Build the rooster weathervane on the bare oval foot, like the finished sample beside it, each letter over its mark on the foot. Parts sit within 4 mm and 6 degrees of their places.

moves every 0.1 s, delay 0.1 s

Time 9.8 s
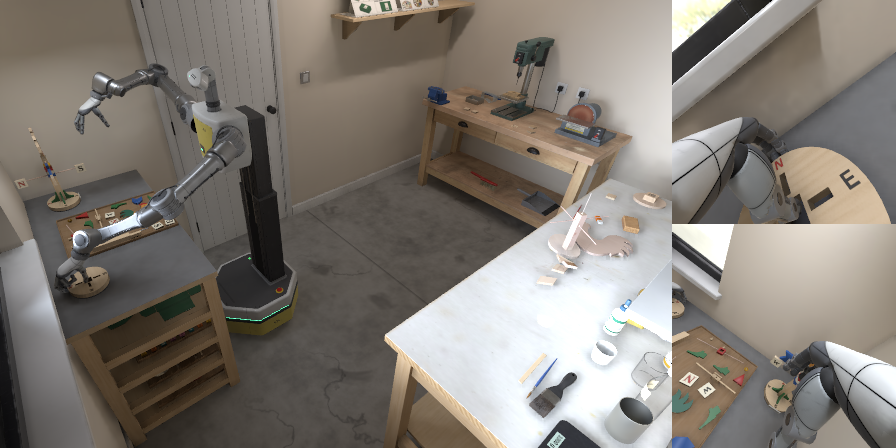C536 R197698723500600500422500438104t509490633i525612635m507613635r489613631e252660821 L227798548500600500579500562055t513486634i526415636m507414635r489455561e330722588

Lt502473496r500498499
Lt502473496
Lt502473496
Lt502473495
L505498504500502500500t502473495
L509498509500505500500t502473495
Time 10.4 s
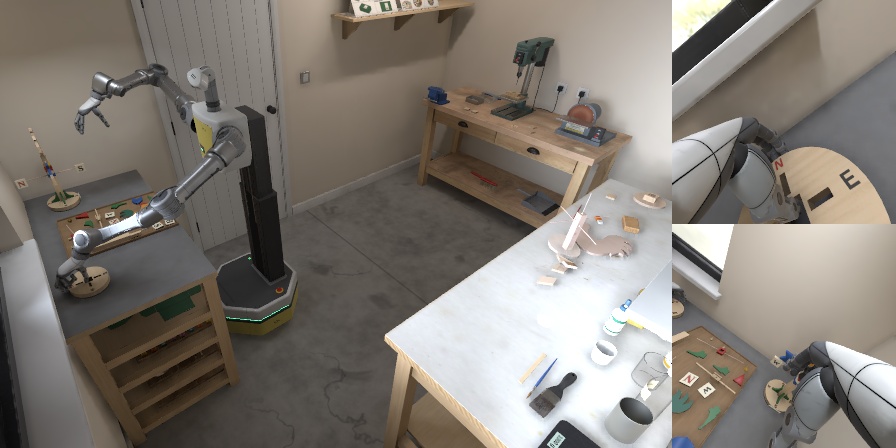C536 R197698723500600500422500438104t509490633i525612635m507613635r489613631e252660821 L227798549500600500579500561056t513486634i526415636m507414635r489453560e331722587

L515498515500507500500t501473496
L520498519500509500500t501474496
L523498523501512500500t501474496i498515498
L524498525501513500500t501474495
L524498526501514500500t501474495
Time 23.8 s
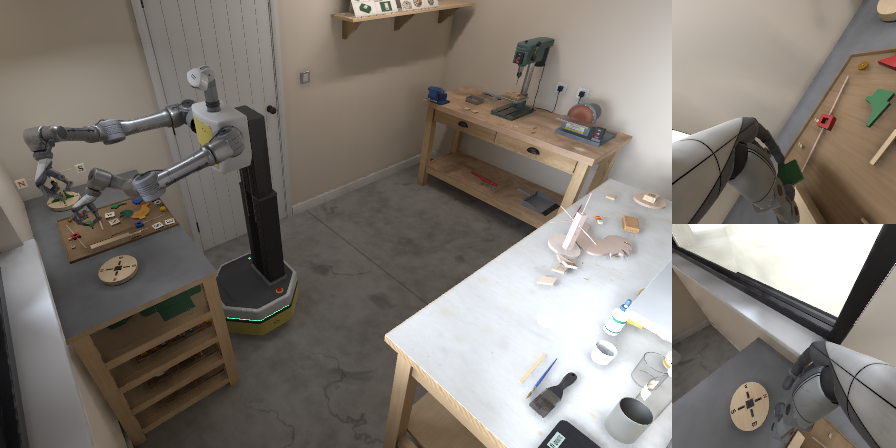C536 R228711590556583505456535418010t517532622i518570623m507547580r489544571e237687690 L214771621515594469594497534020t515475622i518426623m507452568r488453560e309706604

L514476487486523487500t501488497e502472489
L514477488485523487500
L514478488485523488500
L514479488485523487500
L514478488485522487500
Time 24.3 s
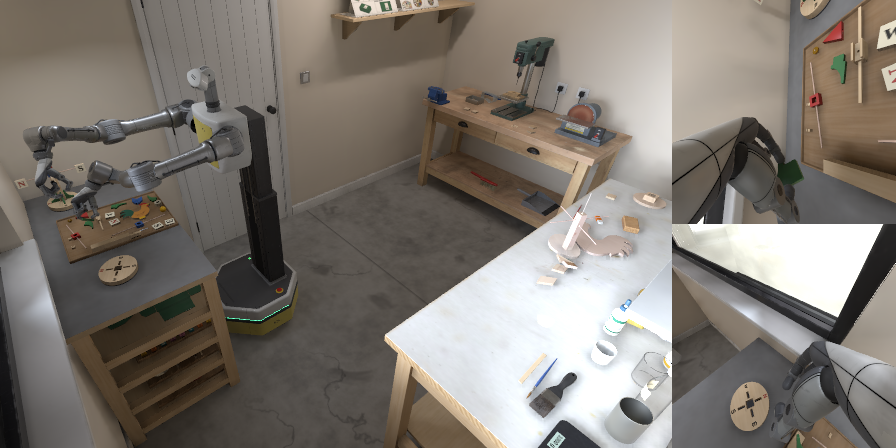C536 R228711590556583505456535418010t517532622i518570623m507547580r489544571e237687690 L221758612514575436597476492019t515475622i518426623m507452568r488453560e311692597

L514478488485522487500
L515479488485522487500e507473492
L515478486485522487500e508471493
L516477486485521487500e509472493
L517478486485521487500e511473493
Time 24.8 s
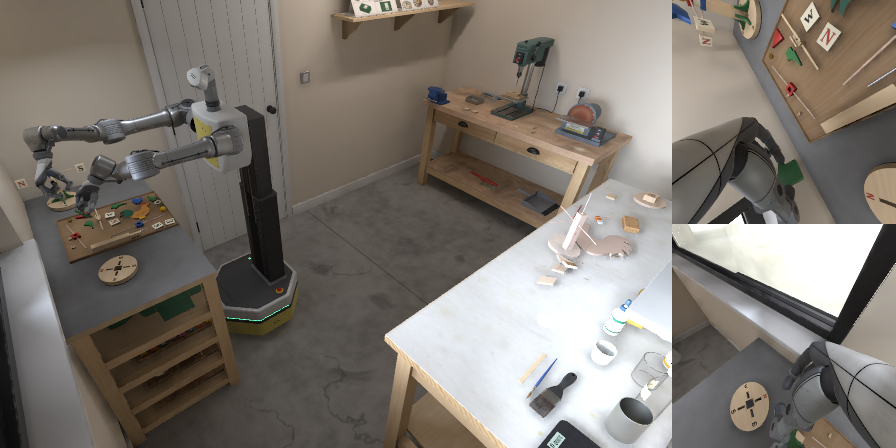C536 R228711590556583505456535418010t517532622i518570623m507547580r489544571e237687690 L228746604498553415579449466019t515475622i518426623m507452568r488453560e316677592

L516475484485521488500
L517475483484521488500
L519472482485520488500
L520472481486518488500
L518473481488514490500
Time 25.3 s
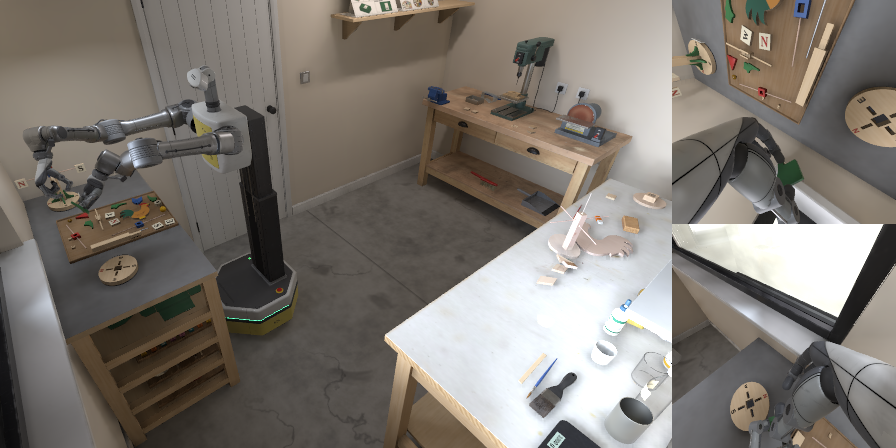C536 R228711590556583505456535418010t517532623i518570623m507547580r489544571e237687690 L235733595476533409554426459019t515475622i518426623m507452568r488453560e326661587

L515476484491511492500
L509485491495506495500
L504493497
hold
hold
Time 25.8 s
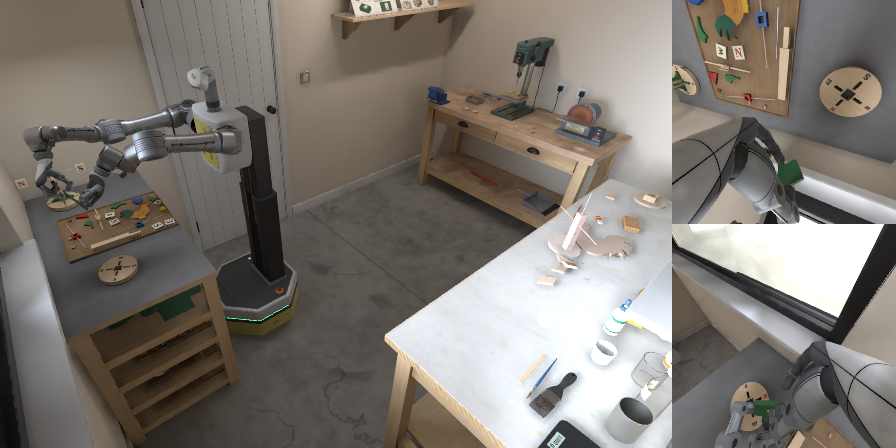C536 R228711590556583505456535418010t517532622i518570623m507547580r489544571e237687690 L239726591468527409544419460019t515475622i518426623m507452568r488453560e332655585

hold
hold
L501499502
hold
L500499502
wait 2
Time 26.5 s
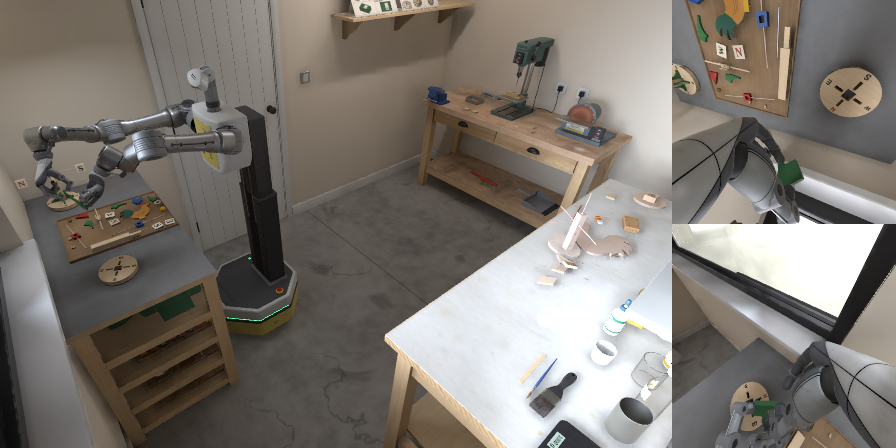C536 R228711590556583505456535418010t517532623i518570623m507547580r489544571e237687690 L239726591469527409544419460019t515475622i518426623m507452568r488453560e331655585

hold
R504506502500501500500
R506512502500502500500
R508514502
R509512502
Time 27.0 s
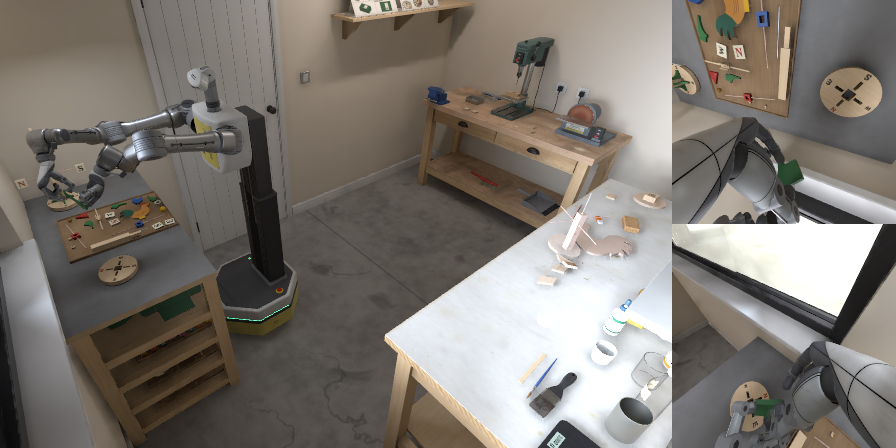C536 R230715590556583504454535418010t517532623i518570623m507547580r489544571e236691692 L239726591469527409544419460019t515475622i518426623m507452568r488453560e331655585

R508510502
R507508502
R505505502
R504503502 Lt502487496i501509498
hold
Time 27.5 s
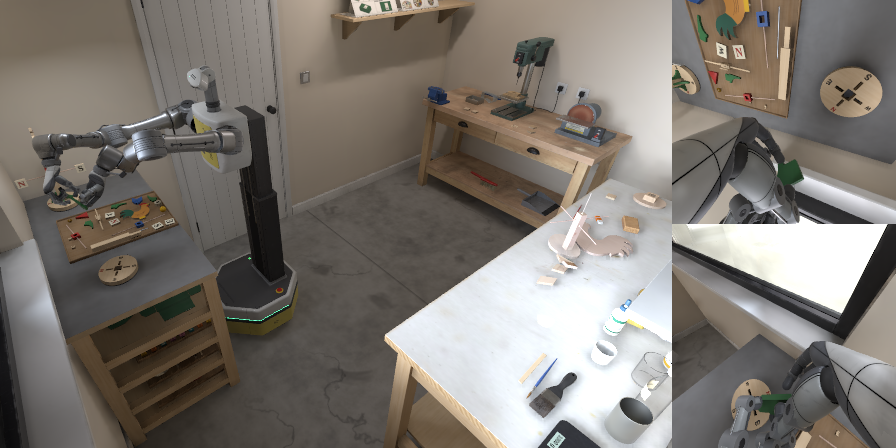C536 R232719591556583504454535418010t517532623i518570623m507547580r489544571e236695693 L239726591469527409544419460019t516475622i518426623m507452568r488453560e331655585

hold
Rt501502500i500499501
Rt501505500i500496501
Rt501505500i500495500
Rt501505500i501494500
Rt501506500i501494500
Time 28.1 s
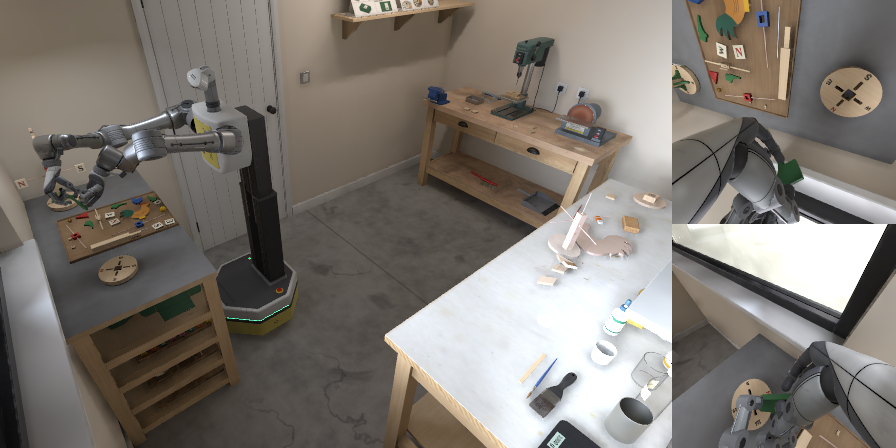C536 R232719591556583504454535418003t517538623i519565624m507547580r489544571e236695693 L239726591469527409544419460019t516474622i518426623m507452568r488453560e331655585

Rt501506500i501494500
Rt500501500i500494500
Rt500504498i500495497m500500499
Rt501509496i501492495m500500497r500500497
Rt501514494i502489493m500500496
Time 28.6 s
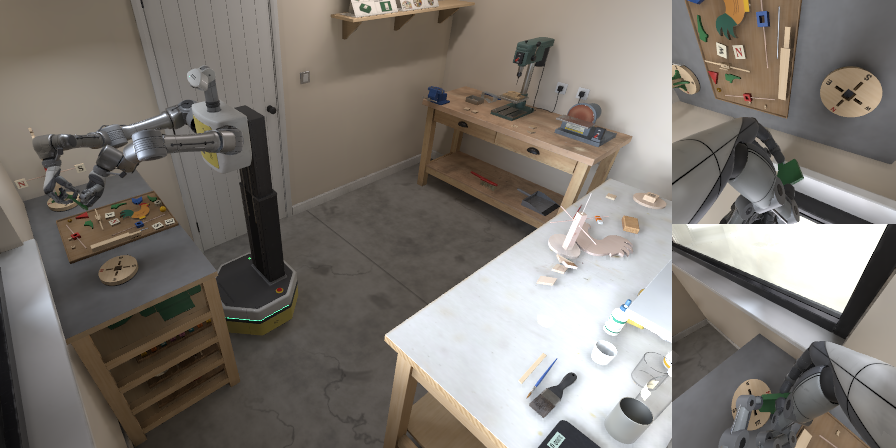C536 R232719591556583504454535418000t518540623i519561624m507547579r489544571e236695693 L239726591469527409544419460019t516474622i518426623m507452568r488453560e331655585

Rt501513495r500500497
Rt501513495m500500497r500500497
Rt501513495m500500497r500500497
Rt501513495m500500497r500500497
Rt501512495m500500497r500501497
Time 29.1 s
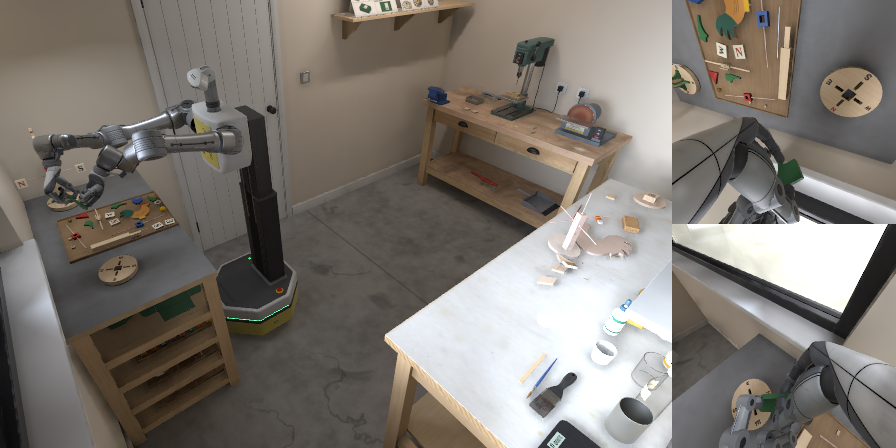C536 R233719591556583504454535418000t518541622i519561624m507547574r489544565e236695693 L239726591469527409544419460019t516474622i518426623m507452568r488453560e331655585

Rt501512495m500500497r500501497
Rt501512495m500500497r500501497
R501499502t501513495m500500497
R501499503t501513495m500501497r500501498
Rt501512495
